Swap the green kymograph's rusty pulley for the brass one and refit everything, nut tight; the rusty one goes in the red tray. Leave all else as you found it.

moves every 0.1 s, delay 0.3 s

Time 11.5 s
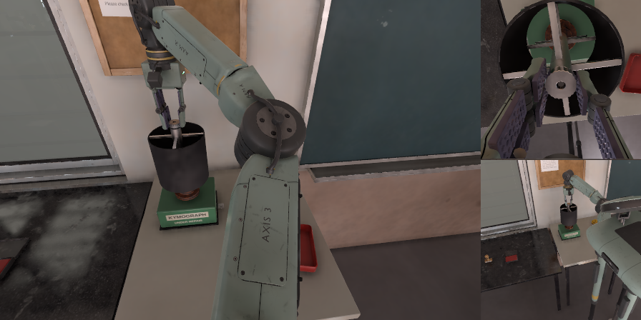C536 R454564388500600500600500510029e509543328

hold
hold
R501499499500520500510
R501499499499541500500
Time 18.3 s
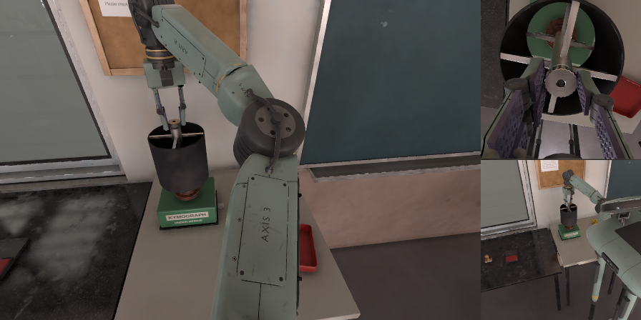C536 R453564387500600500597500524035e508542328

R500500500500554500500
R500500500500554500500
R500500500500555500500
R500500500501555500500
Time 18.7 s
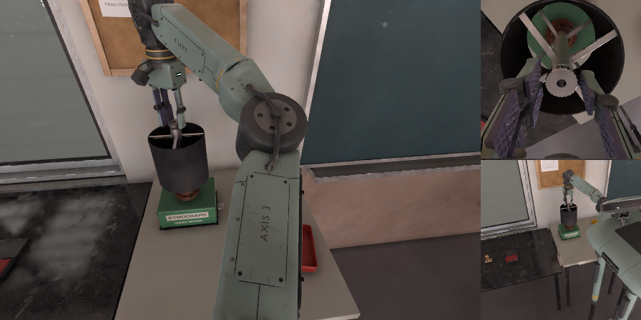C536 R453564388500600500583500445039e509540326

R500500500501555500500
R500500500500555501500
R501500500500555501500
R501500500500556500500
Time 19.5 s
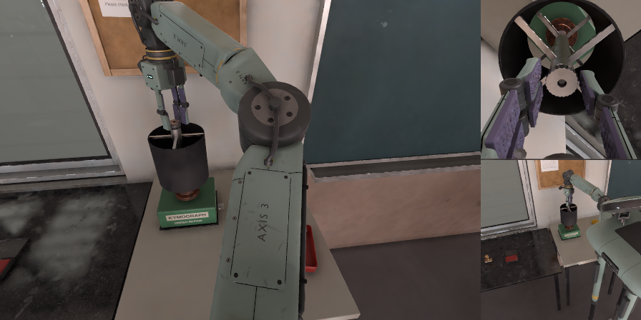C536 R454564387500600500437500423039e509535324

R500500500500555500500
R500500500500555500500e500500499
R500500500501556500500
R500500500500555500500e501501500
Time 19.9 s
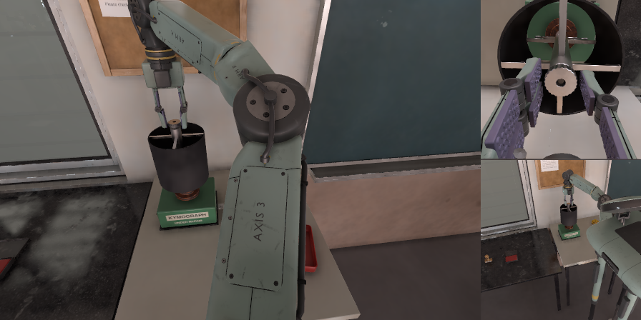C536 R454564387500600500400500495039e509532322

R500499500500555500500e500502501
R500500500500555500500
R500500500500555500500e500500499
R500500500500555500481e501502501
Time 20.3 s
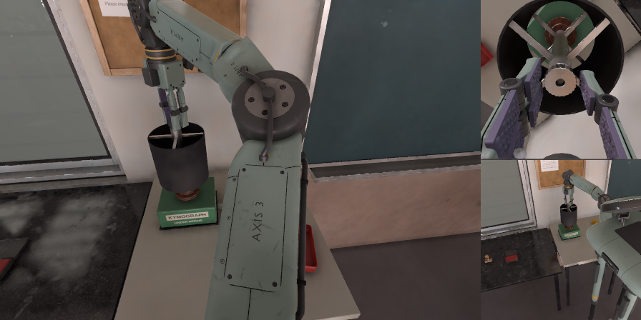C536 R453564387500600500429500571039e509531322

R500501500500552500500
R500500500500543500500
R500499500500508500500
R500500500500471500500
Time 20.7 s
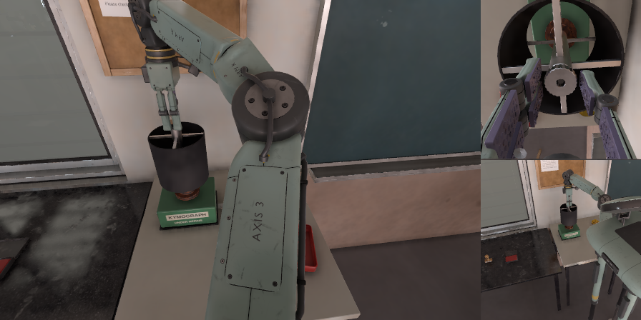C536 R454564387500600500505500600039e508532322

R500499500500452500500
R500499501500446500500
R500499501500445500500
R500499501500445500500
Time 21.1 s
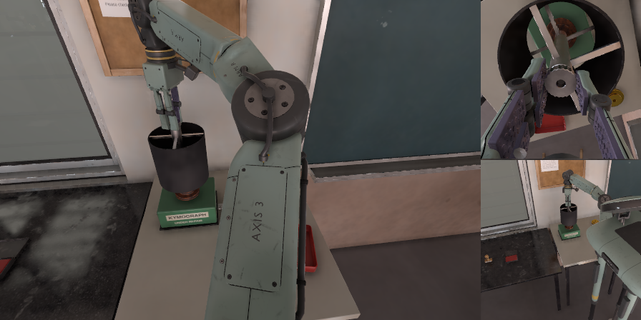C536 R453564387500600500519500598029e509531322

R500499501500445500500
R500499501500445500500
R500499501500445500500
R500499501500445500500
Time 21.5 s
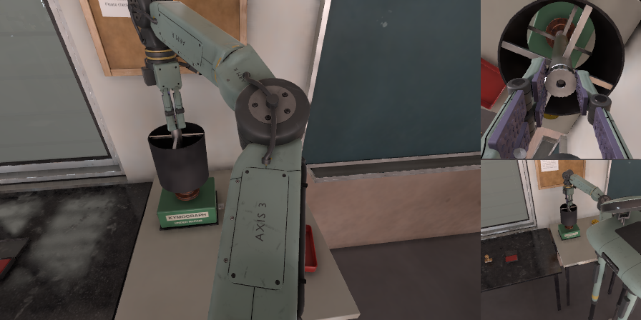C536 R453564387500600500440501580029e509534324

R500499501500445500500
R500499501500444500500
R500499501500445500500
R500499501500445500500
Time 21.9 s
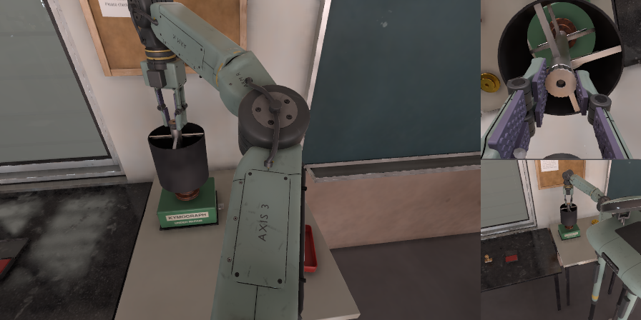C536 R454564387500600500401500511029e509537325

R500499501500444500500
R500499501500444500500
R500499501500445500500
R500499501500444500500
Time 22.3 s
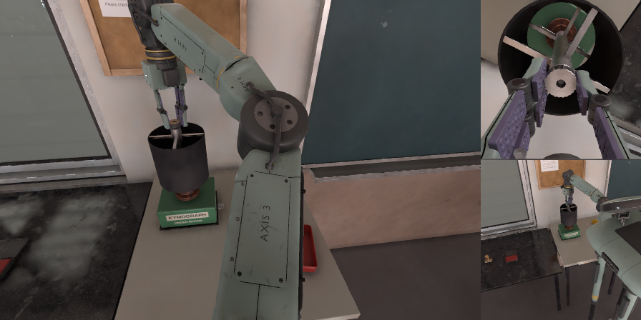C536 R454564387500600500426500433029e509539326

R499499501500445500500
R499499501500445500500
R500499501500444500500
R500499500500446500500
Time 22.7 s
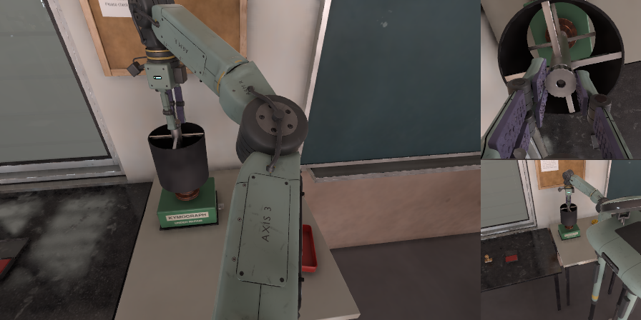C536 R454564387500600500500500400029e509541327

R500499500500446500500e498498500
R500499500500444500500
R500499500500444500500
R500499500500445500500e498498500
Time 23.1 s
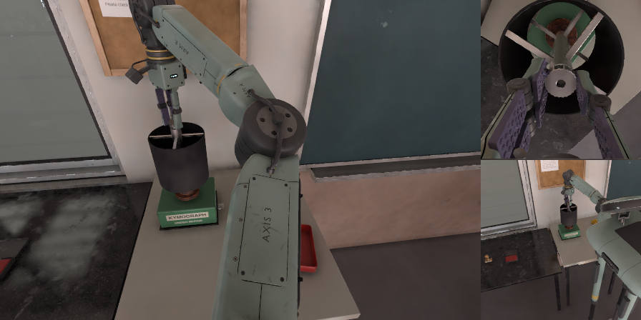C536 R454564387500600500574500433029e509543328

R500499500500448500500
R500499500500453499500
R500499500500472500500
R500499500500491500500
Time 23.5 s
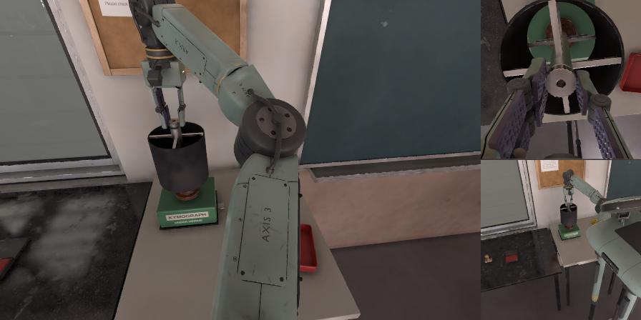C536 R454564387499600500600501510029e509542327

hold
hold
R500499500500521500510
R500499500500541500500
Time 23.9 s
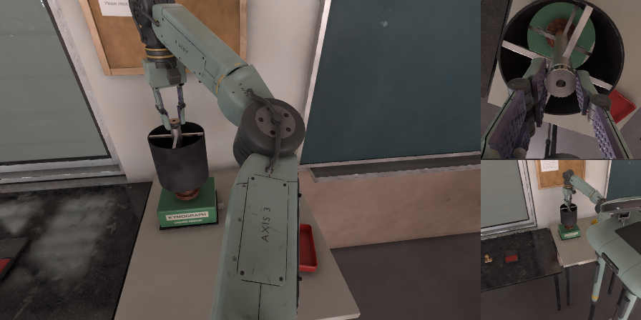C536 R454563387500600500585500552029e508543328

R500499500500550500500
R500500500500554500500
R500501500500554500500
R500501500500555500500
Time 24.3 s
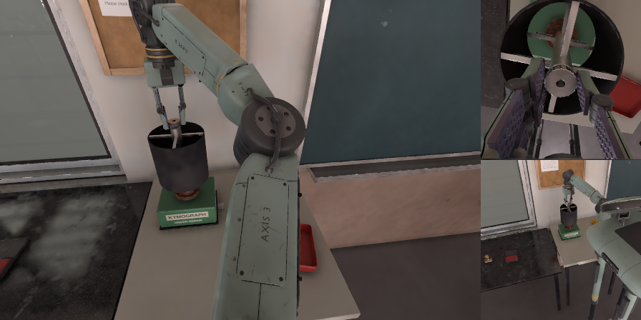C536 R453563387500600500597501525034e508542327

R500500500500556500500e501492496
R500499500500555500500
R500499500500556500500
R500500500500555500500
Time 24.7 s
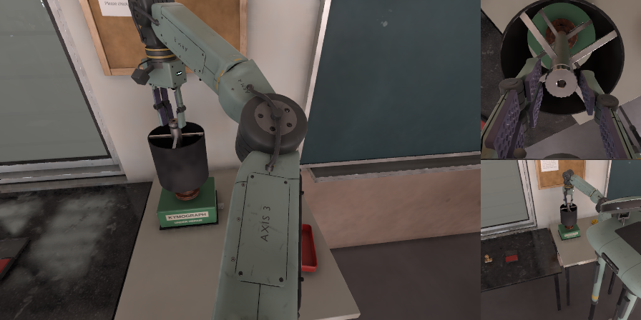C536 R453563387500600500584500445039e509540327

R500500500500554500500
R500500500500555501500
R500500500500556501500
R500500500500556500500
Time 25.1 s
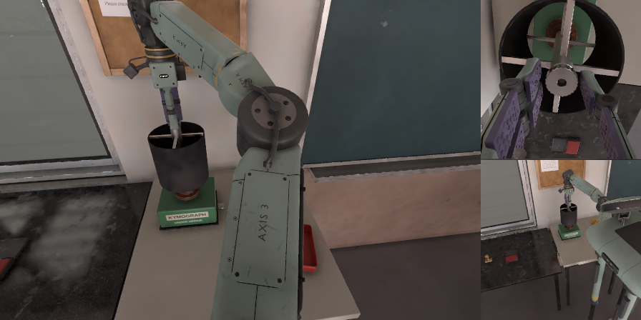C536 R453563387500600500516500401039e509537325

R500500500500554500500
R500500500500554500500
R501500500500555500500
R500500500500556500500
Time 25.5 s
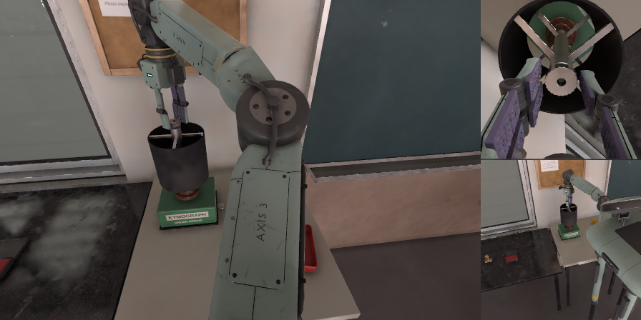C536 R453563387500600500437500423039e509535324

R500500500500556500500
R500499500500554500500e500499500
R500500500500555500500
R500501500500554500500e501502501
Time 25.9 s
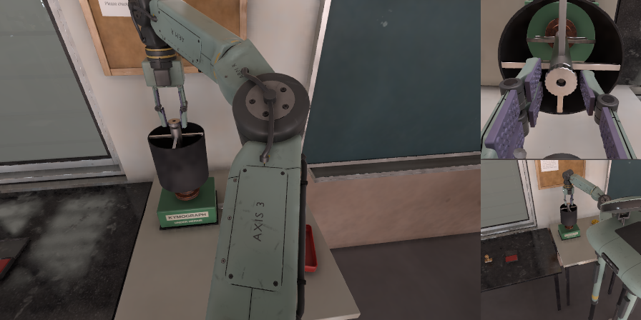C536 R454564387500600500400500495039e508532322

R500500500500555500500
R500500500500555500500
R500499500500556500500e500502501
R500500500500554500481
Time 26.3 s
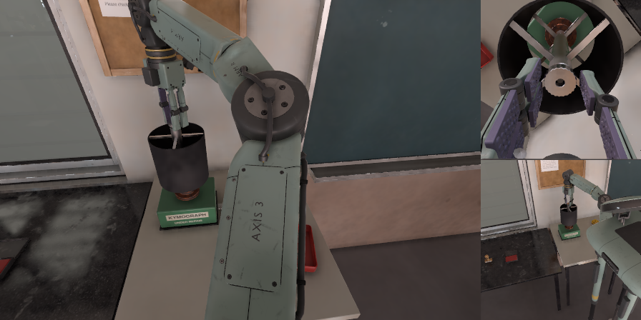C536 R453564387500600500429500571039e508532322

R500501501500553500500
R500499500500543500500
R500499499500509500500
R501500500500472500500
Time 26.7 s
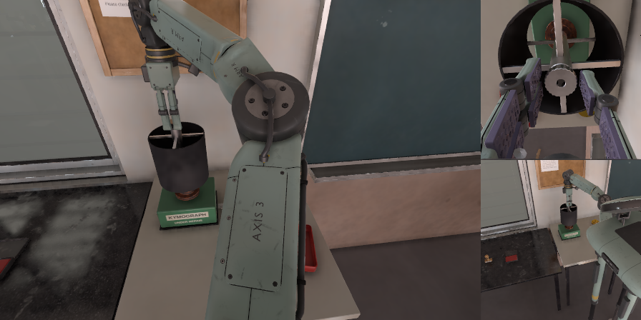C536 R454564387500600500504500600038e508531322

R501500500500452500500
R500500500500446500500
R500500501500445500500
R500500501500445500500
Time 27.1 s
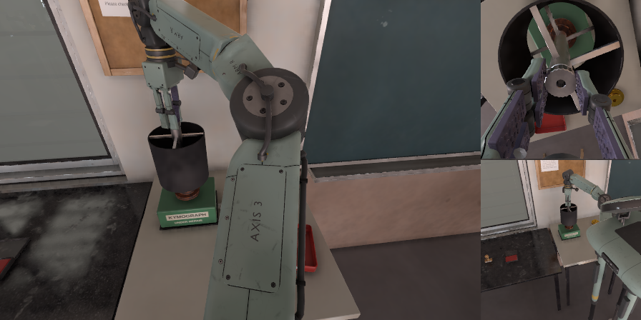C536 R453563387500600500519500598029e508531321

R501500501500445500500
R500500501500445500500
R500500501500444500500
R500500501500445500500
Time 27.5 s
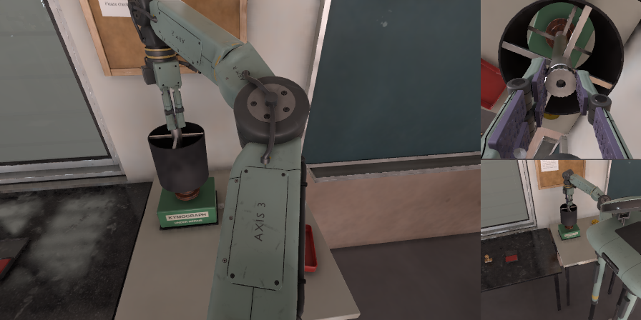C536 R453563387500600500441500581029e509534323

R500500501500444500500
R500500501500445500500
R500500501500444500500
R500500501500445500500
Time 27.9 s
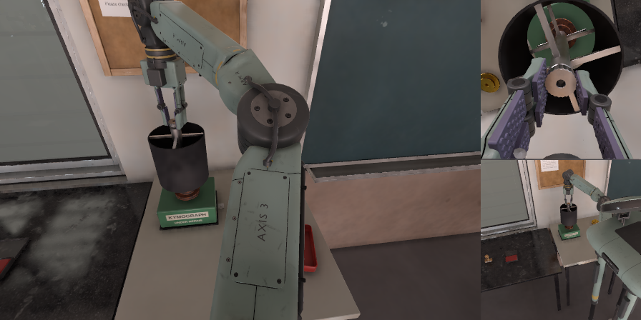C536 R454563387500600500401500510029e509536325

R500500501500444500500
R499500501500445500500
R499500501500444500500
R499500501500445500500
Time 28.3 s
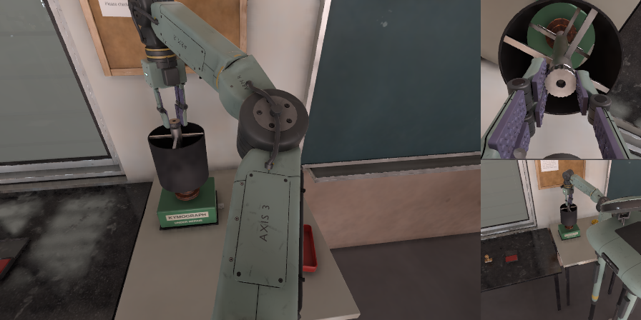C536 R454563387500600500426500433029e509539326

R499500501500444500500
R499500501500445500500
R499500500500444500500
R499500500500446500500
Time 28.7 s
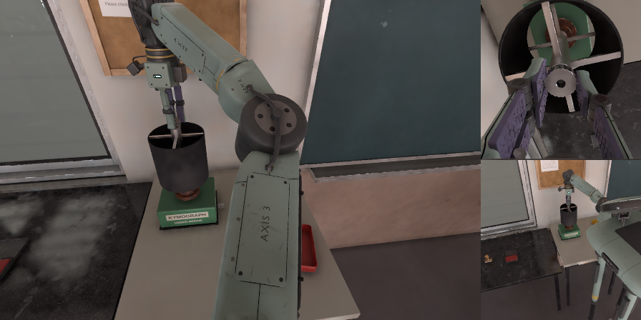C536 R454563387500600500500500400029e509541327

R499500500500445500500e499499500
R500500500500444500500
R500500500500444500500
R500499500500445500500e499499500
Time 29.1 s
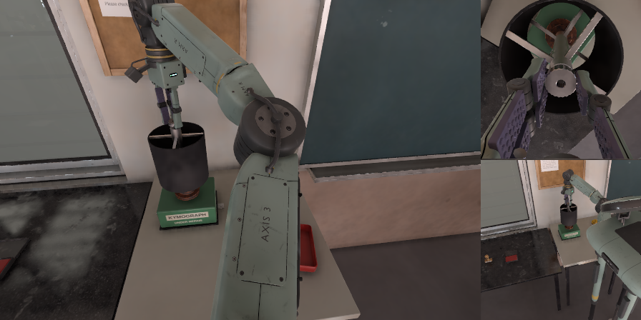C536 R454563387500600500574500432029e508542328

R500499500500448500500
R500499500500453500500
R500500500500472500500e500498499
R500500500500490500500
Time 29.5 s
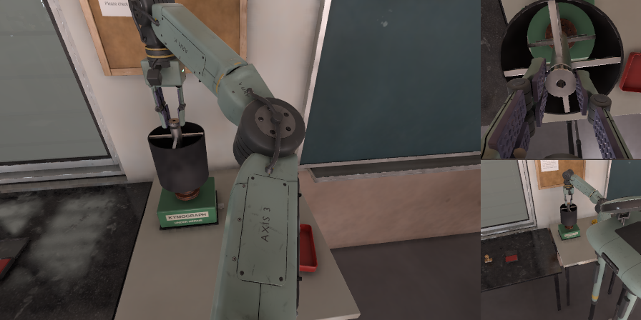C536 R454563387500600500600500510029e508542327

hold
hold
R500500500500515500510
R500500500500531500500
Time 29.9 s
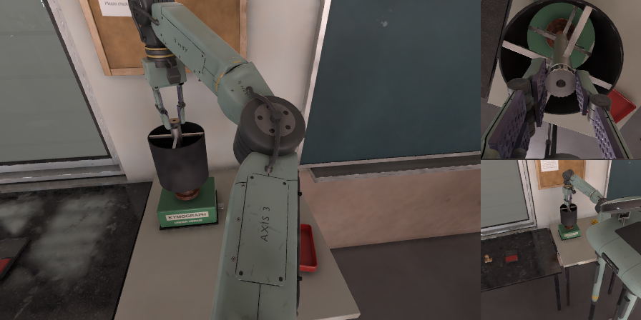C536 R453563388500600500585500552029e508542327

R500500500500542500500
R500500500500550500500
R500499500500554500500
R500499500500555500500
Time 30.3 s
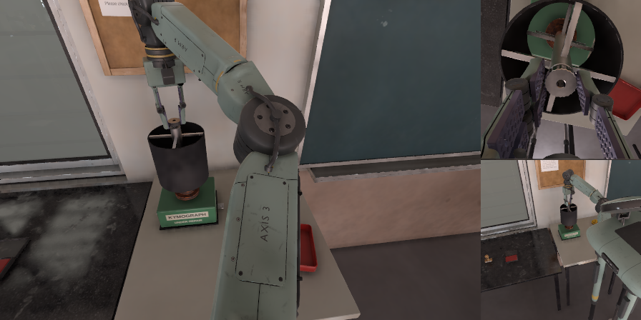C536 R453563387500600500595500531035e508541327

R500500500500556500500
R500500500500556500500
R500500500500556500500
R500500500500555500500
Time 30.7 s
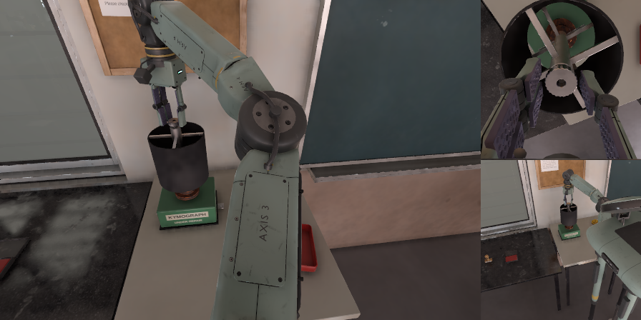C536 R454563388500600500589500455039e508539326

R500500500500554500500
R500500500500555500500
R500500500500555500500
R500500500501555500500
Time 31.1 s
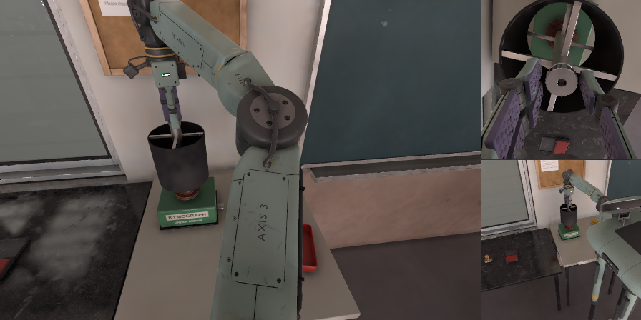C536 R453563387500600500526500403039e508537325

R500500500501556500500
R500500500500555500500
R500500500500555501500
R500500500500555501500
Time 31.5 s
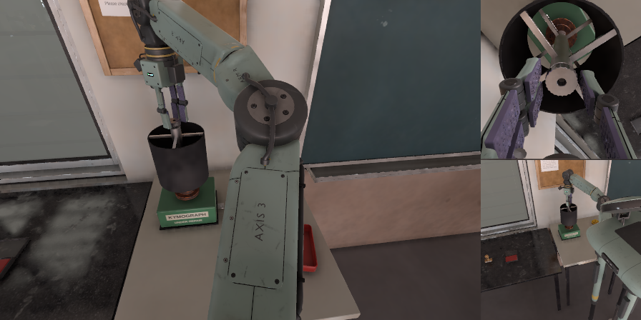C536 R453563388500600500445500417039e508534324

R501500500500555500500
R500499500500554500500e500499500
R500500500500554500500
R500501500500556500500e500501501
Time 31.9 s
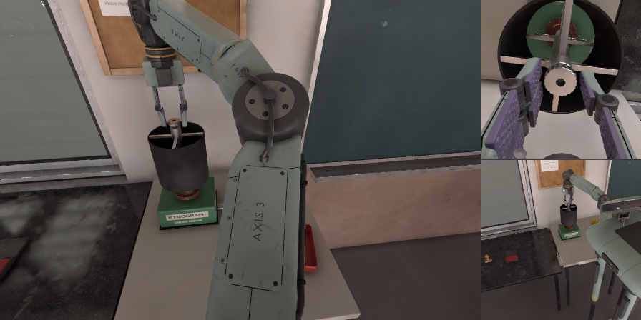C536 R453563387500600500401500485039e508532322

R500500500500556500500
R500500500500554500481e500499499
R500499500500546500500
R500500500500535500500e500504503
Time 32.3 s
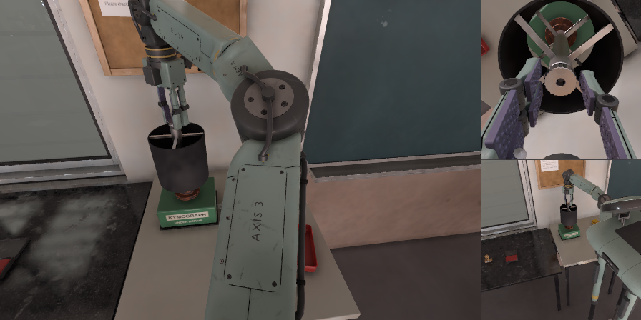C536 R454563387500600500422500563039e508531322

R500500500500507500500
R501500500500480500500
R501500500500461500500
R501500500500452500500
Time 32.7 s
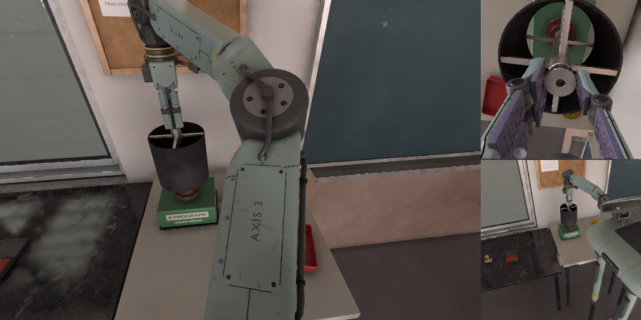C536 R453563387500600500479500598030e508531322

R501500500500448500500
R501499501500447500500
R501499501500446500500
R501499501501447500500
